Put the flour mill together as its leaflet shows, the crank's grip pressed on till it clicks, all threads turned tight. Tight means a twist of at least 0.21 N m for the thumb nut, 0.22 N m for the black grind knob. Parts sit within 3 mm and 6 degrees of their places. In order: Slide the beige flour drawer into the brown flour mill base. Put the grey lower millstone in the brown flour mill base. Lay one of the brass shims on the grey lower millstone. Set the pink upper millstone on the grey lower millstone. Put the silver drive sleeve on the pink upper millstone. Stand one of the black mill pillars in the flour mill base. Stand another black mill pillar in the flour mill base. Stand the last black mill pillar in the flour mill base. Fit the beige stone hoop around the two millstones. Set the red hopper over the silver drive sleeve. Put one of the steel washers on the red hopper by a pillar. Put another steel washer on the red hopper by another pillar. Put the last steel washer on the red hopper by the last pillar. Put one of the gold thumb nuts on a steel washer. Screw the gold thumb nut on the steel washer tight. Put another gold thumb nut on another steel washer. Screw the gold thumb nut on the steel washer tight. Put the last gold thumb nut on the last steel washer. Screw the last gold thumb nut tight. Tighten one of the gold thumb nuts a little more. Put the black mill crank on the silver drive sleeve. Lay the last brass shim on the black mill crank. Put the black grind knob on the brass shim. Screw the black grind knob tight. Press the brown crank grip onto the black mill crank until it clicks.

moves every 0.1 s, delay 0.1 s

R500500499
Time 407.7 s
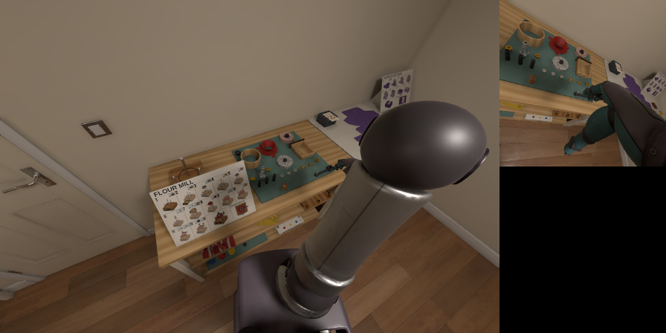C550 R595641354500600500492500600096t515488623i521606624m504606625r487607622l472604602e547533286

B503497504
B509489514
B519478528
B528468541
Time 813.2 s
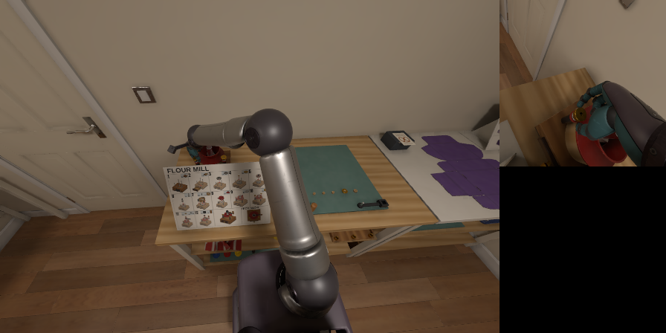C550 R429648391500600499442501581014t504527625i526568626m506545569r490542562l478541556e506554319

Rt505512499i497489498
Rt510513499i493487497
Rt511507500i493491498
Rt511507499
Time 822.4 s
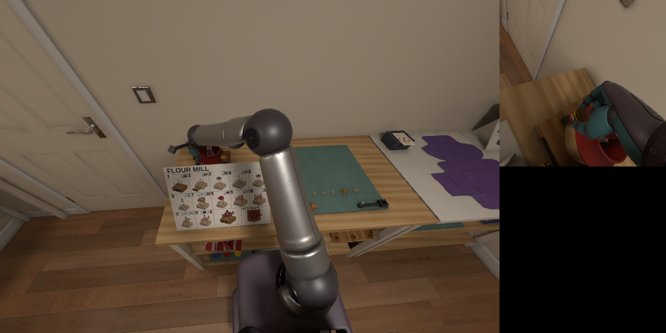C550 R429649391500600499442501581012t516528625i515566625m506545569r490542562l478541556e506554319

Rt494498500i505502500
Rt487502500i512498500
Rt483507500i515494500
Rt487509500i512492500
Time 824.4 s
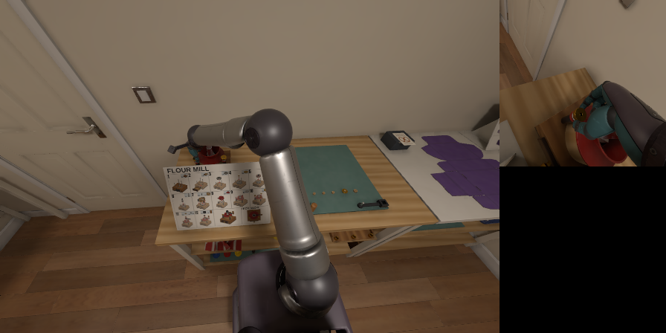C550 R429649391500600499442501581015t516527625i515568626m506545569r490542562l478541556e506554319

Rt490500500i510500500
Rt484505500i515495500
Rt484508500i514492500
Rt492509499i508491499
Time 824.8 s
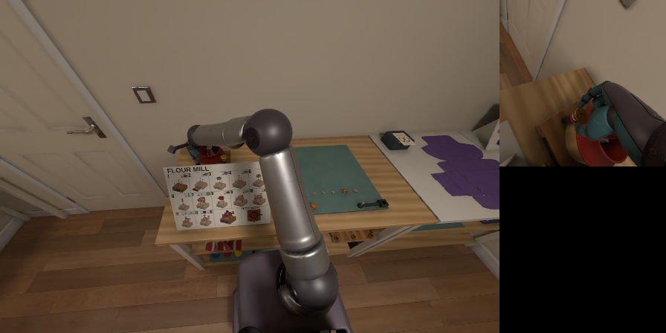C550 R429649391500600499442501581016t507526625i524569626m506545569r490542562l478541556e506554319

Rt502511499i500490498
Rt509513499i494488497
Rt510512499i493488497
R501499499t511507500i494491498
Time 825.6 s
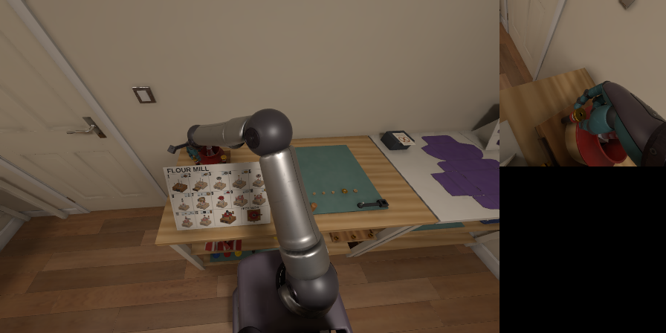C550 R429649391500600499442501581005t503533625i527561626m506545569r490542562l478541556e506554319

Rt512511496i493490496
Rt511512496i494489496
Rt510513496i496488496
hold
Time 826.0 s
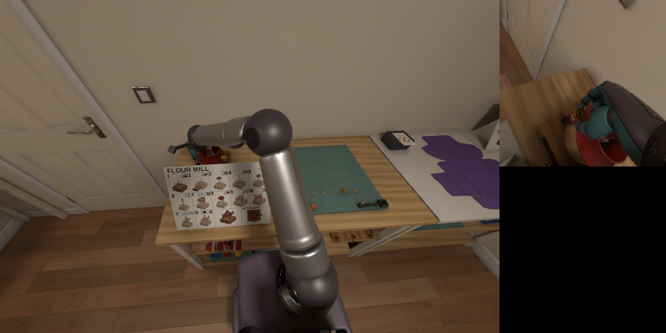C550 R429649391500600499442501581011t512529625i519565626m506545569r490542562l478541556e506554319

Rt503498500i498502500
Rt501495500i498505500
Rt498496500i500505500
Rt492498500i506502500
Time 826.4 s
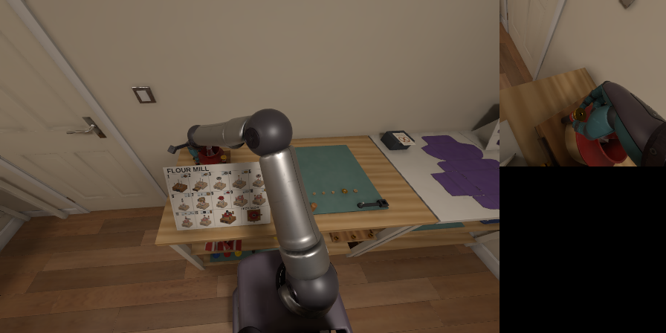C550 R429649391500600499442501581014t516527625i515568625m506545569r490542562l478541556e506554319

Rt486503500i513497500
Rt484507500i516493500
Rt489509500i511492500
Rt498510499i503491499
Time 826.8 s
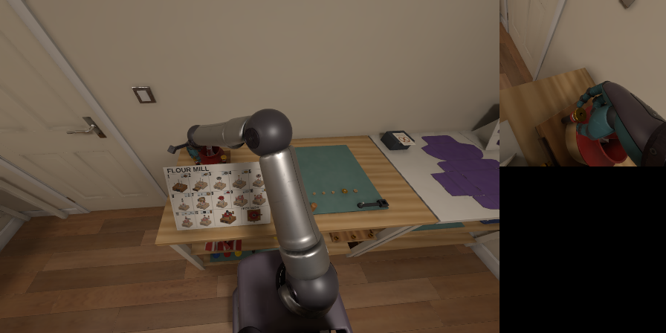C550 R429649391500600499442501581014t503527625i527567626m506545569r490542562l478541556e506554319

Rt506512499i495488498
Rt510513498i493487496
Rt511508499i494491497
Rt511507499i494491497
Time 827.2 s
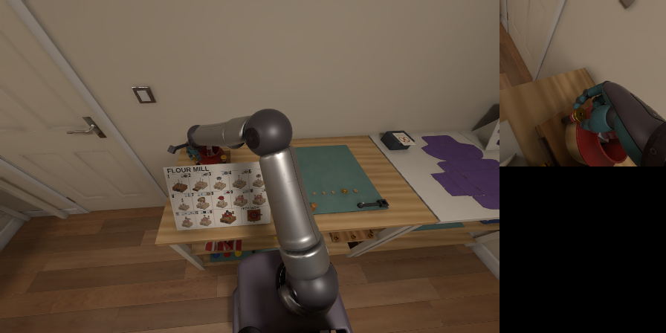C550 R429649391500600499442501581002t501535624i530559625m506545569r490542562l478541556e506554319

Rt512507499i494492497
Rt512508498i493492496
Rt513509497i493491496
Rt513510497i493490496
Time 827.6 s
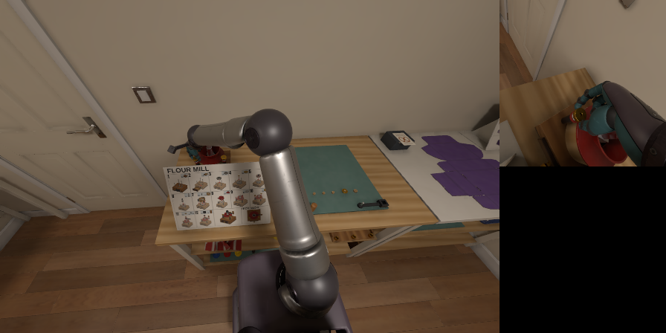C550 R429649391500600499442501581006t504533625i526562626m506545569r490542562l478541556e506554319

Rt513511496i494489496
Ri495488496
Rt510514496
Rt504500500i497501500
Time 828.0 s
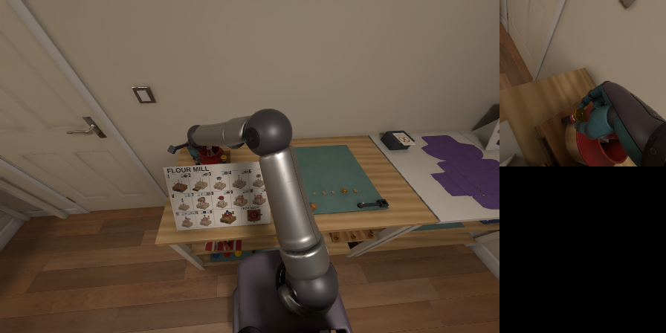C550 R429649391500600499442501581011t512529625i518565626m506545569r490542562l478541556e506554319

Rt502497500i498504500
Rt500496500i499504500
Rt495497500i504503500
Rt489501500i511499500
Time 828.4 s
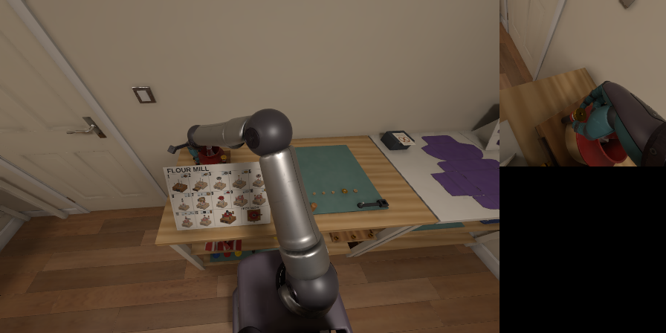C550 R429649391500600499442501581016t516526625i515569626m506545569r490542562l478541556e506554319

Rt484506500i515494500
Rt485508499i513492499
Rt494509499i506491499
Rt503511499i498490498
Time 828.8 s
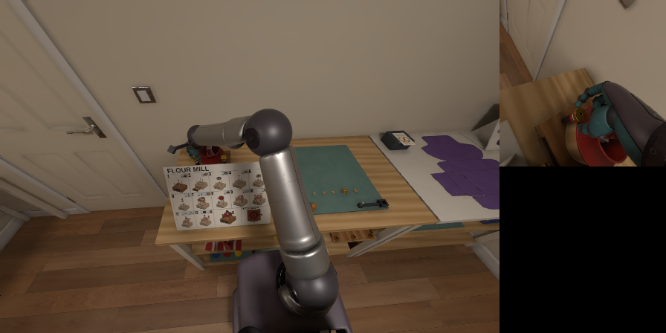C550 R429649391500600499442501581011t500529625i530565626m506545569r490542562l478541556e506554319

Rt510513499i494488497
Rt512508500i494491498
hold
Rt511507499i494492497
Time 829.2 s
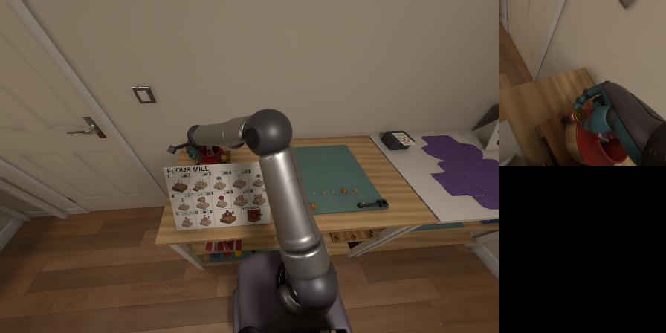C550 R429649391500600499442501581002t501536624i530559625m506545569r490542562l478541556e506554319

Rt511508498i493491496
Rt512508497i493491496
Rt512509497i493491496
Rt512511496i493490496
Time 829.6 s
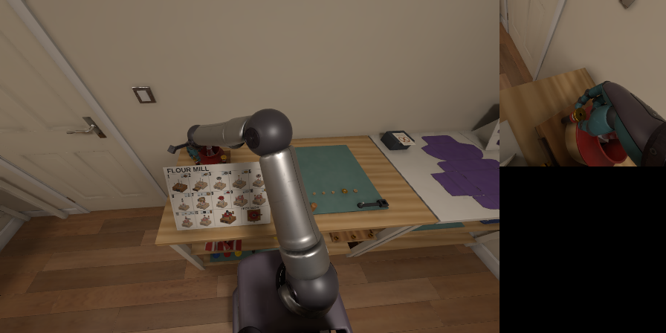C550 R429649391500600499442501581008t506531625i524563626m506545569r490542562l478541556e506554319

Rt511512496i494489496
Rt510513496
Rt504500500i497501500
Rt502497500i498503500
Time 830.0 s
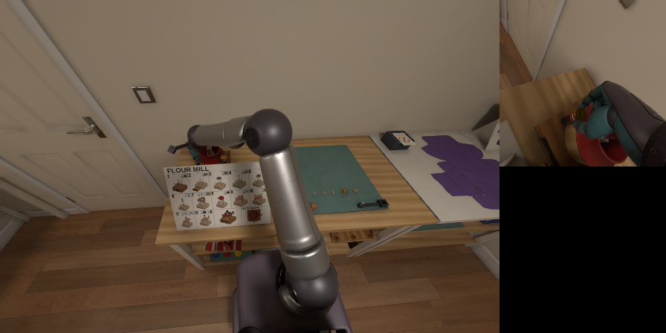C550 R429649391500600499442501581011t514529625i516565625m506545569r490542562l478541556e506554319

Rt501496500i498505500
Rt498497500i501503500
Rt491499500i508501500
Rt485504500i514496500
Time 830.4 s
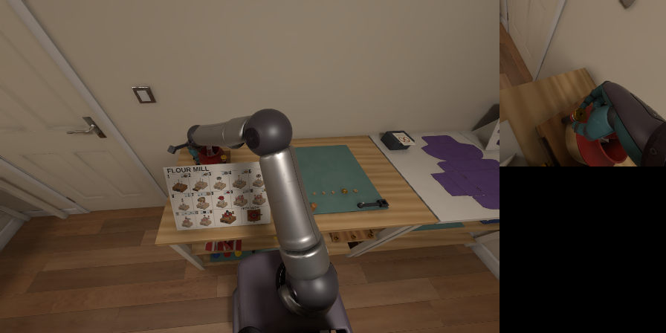C550 R429649391500600499442501581017t515525625i515570625m506545569r490542562l478541556e506554319

Rt484508500i515492500
Rt491509499i510491499
Rt500510499i501490499
Rt508512499i495488498
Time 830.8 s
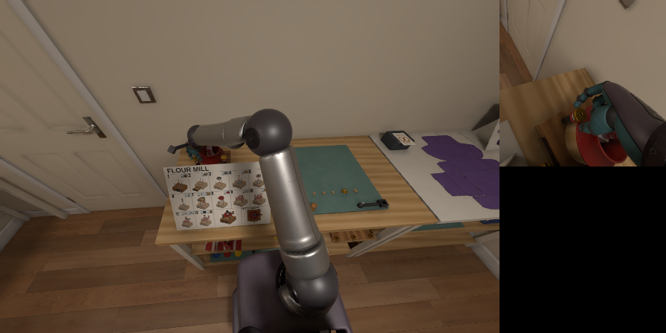C550 R429649391500600499442501581008t498531625i531563625m506545569r490542562l478541556e506554319

Rt510512499i493488497
Rt511508500i494491497
Rt511507499i494492497
Rt511507498i493492496
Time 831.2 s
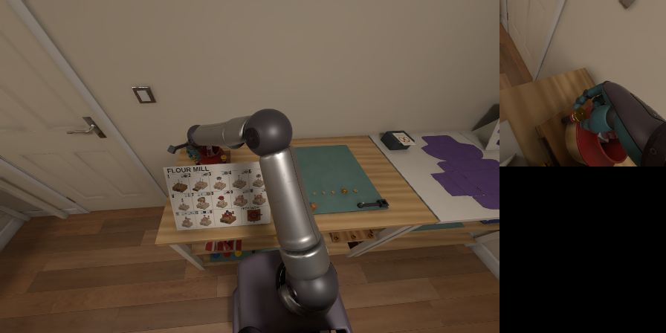C550 R429649391500600499442501581003t502535625i529560626m506545569r490542562l478541556e506554319

Rt512508498i493492496
Rt513509497i493491496
Rt513510497i493490496
Rt513512496i494489496
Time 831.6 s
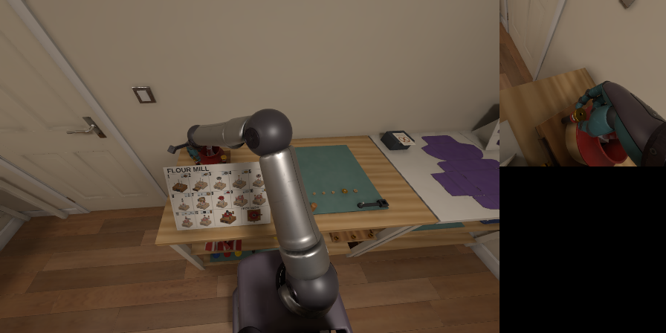C550 R429649391500600499442501581008t505531625i524563626m506545569r490542562l478541556e506554319

Rt511513496i495488496
Rt509514496
Rt504499500i498501500
Rt502496499i499504500
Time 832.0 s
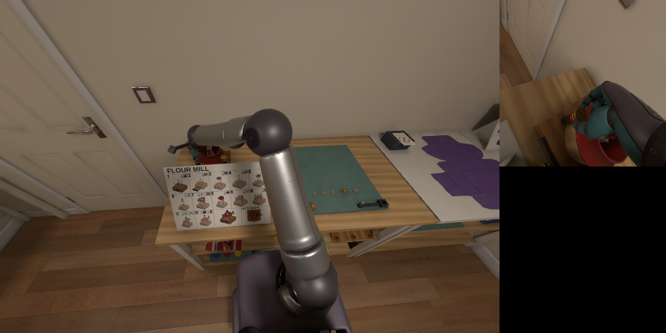C550 R429649391500600499442501581012t514529625i515566625m506545569r490542562l478541556e506554319

Rt500496500i500504500
Rt494498500i505502500
Rt487502500i512498500
Rt484507500i516494500
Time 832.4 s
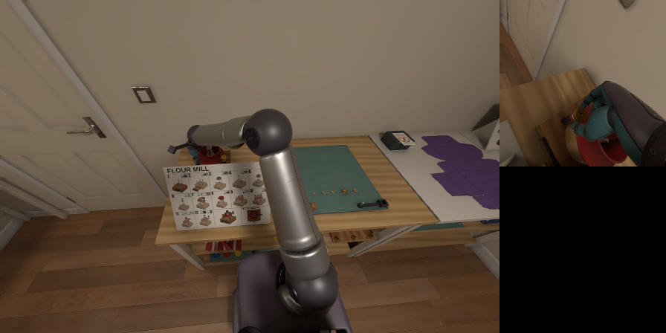C550 R429649391500600499442501581018t515525625i516570626m506545569r490542562l478541556e506554319

Rt487509499i512492499
Rt496510499i504491499
Rt505511499i497489498
Rt510512499i493487497
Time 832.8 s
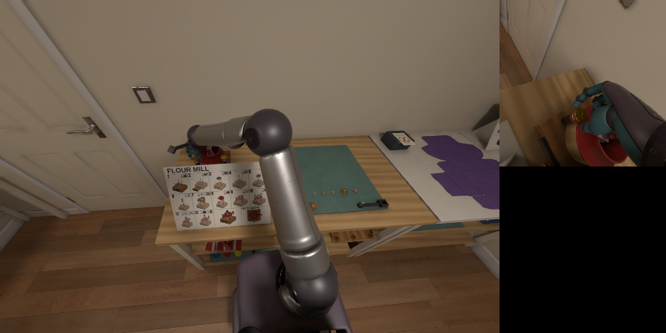C550 R429649391500600499442501581006t498533624i531562625m506545569r490542562l478541556e506554319

Rt511507500i494491498
hold
R501500499t511507499i494492497
Rt511508498i493492496
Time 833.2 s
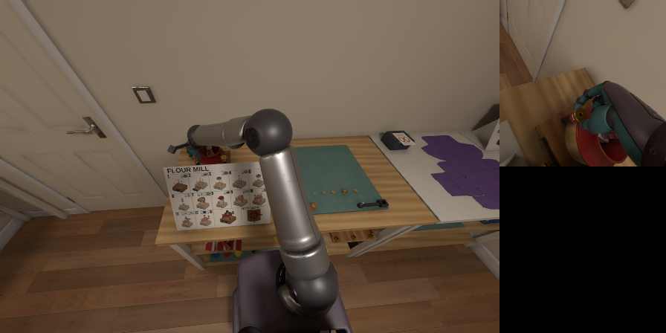C550 R429649391500600499442501581003t502535625i529560626m506545569r490542562l478541556e506554319

Rt512508497i493492496
Rt513509497i493491496
Rt513511496i494490496
Rt512512496i495489496
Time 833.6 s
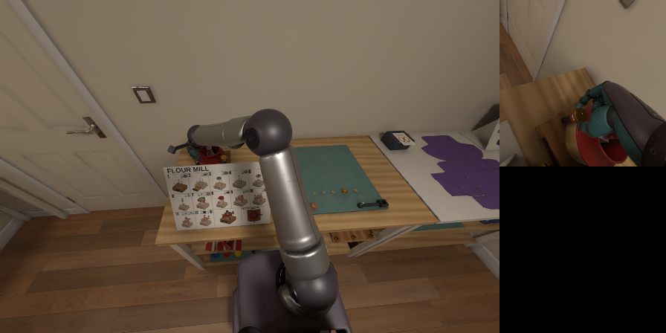C550 R429649391500600499442501581009t507531625i522564626m506545569r490542562l478541556e506554319

hold
Rt504500500i497501500
Rt502497500i498504500
Rt501496500i498505500
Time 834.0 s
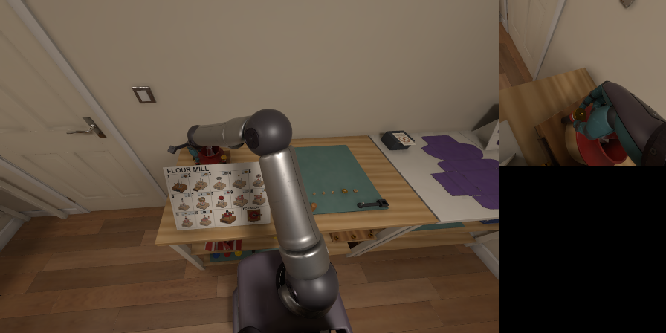C550 R429649391500600499442501581012t515529625i516566625m506545569r490542562l478541556e506554319

Rt497497500i503503500
Rt490500500i510500500
Rt485505500i515495500
Rt485508500i515492500
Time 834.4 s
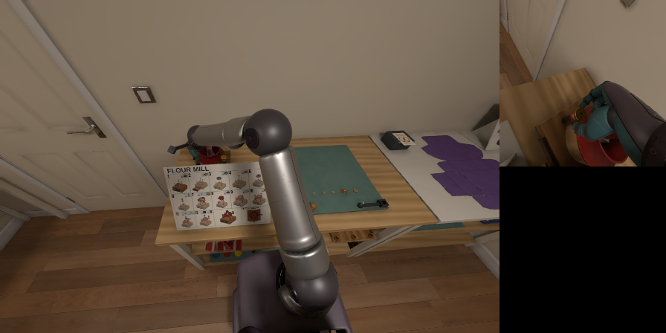C550 R429649391500600499442501581017t512525625i518570626m506545569r490542562l478541556e506554319

Rt492509500i508491500
Rt501511499i499490498
Rt509513499i493488497
Rt510512498i492488496
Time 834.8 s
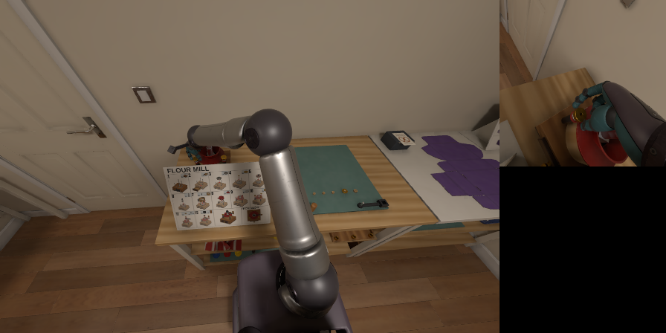C550 R429649391500600499442501581003t499534625i532560625m506545569r490542562l478541556e506554319

Rt511507499i494491497
Rt512507499i494492497
Rt513507499i494492497
Rt512508497i493492496
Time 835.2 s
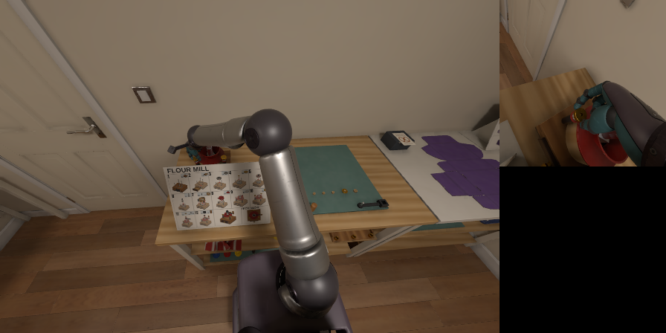C550 R429649391500600499442501581004t502534625i528560625m506545569r490542562l478541556e506554319

Rt512510497i493491496
Rt512511496i494490496
Rt511512496i494489496
Rt510513496
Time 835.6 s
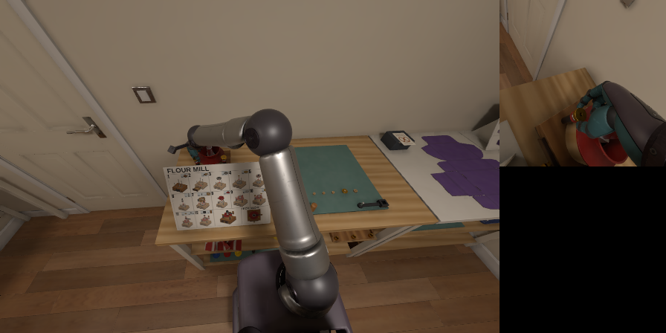C550 R429649391500600499442501581010t509530625i521565626m506545569r490542562l478541556e506554319

hold
Rt502498499i498502500
Rt501495499i499505500
Rt499496499i501505500
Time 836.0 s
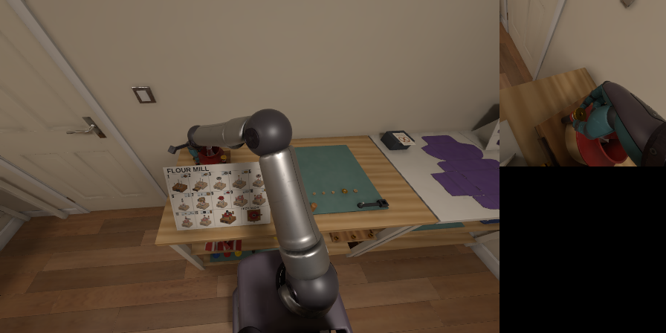C550 R429649391500600499442501581012t516529625i515566625m506545569r490542562l478541556e506554319

Rt493498500i507502500
Rt486503500i513497500
Rt483507500i515493500
Rt488509500i511491500
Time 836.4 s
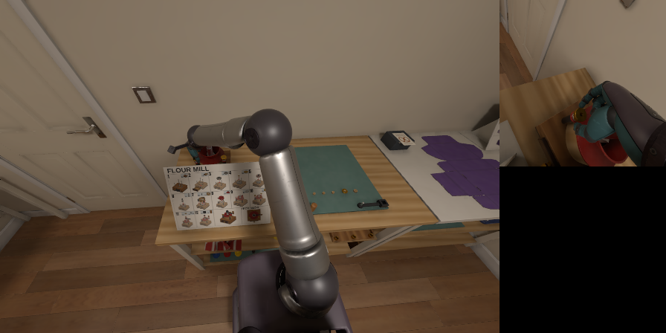C550 R429649391500600499442501581017t510525624i521569625m506545569r490542562l478541556e506554319

Rt498510500i503491499
Rt507512500i496488498
Rt510513499i492487497
Rt511508500i494491498
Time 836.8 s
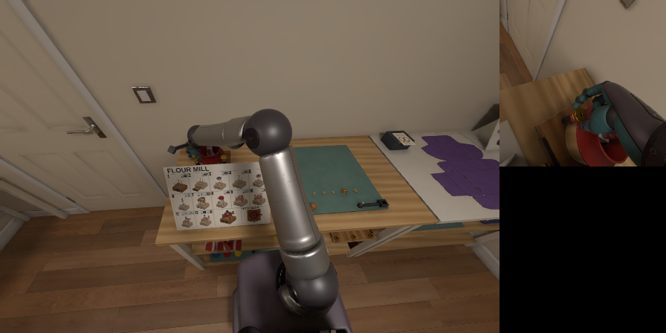C550 R429649391500600499442501581002t500535624i531559625m506545569r490542562l478541556e506554319

Rt511507499i494492497
Rt511507498i494492496
Rt512508498i493492496
Rt513509497i493491496
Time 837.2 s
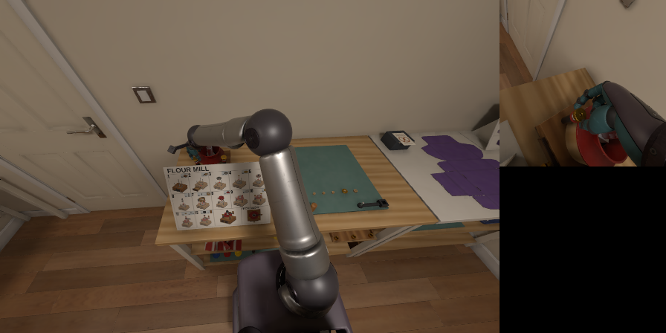C550 R429649391500600499442501581004t503533625i528561626m506545569r490542562l478541556e506554319

Rt513510497i493490496
Rt513511496i494489496
Rt512513496i495488496
hold
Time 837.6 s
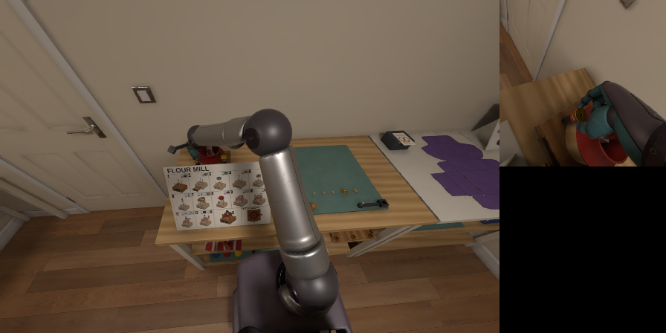C550 R429649391500600499442501581011t510529625i519565626m506545569r490542562l478541556e506554319

Rt503500500i497501500
Rt502497500i499504500
Rt500496500i499504500
Rt496497499i504503499
